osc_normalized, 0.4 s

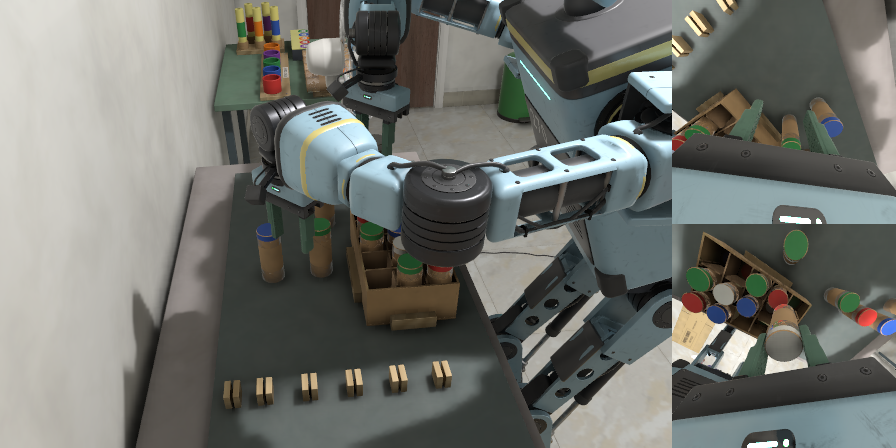R 413 -23 259, 1 0 -100, 76 -65 1, 43. L 561 142 183, 0 0 -100, 76 -64 0, 58. Base. Camera 475 909 752, 1 -81 -58, -100 1 -3

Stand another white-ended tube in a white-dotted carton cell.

[-0.226, 0.107, -0.176, 0.000, 0.010, -0.001, 0.31, 0.002, 0.001, -0.003, 0.000, 0.000, 0.000, -0.05, 0.000, 0.000, 0.000]
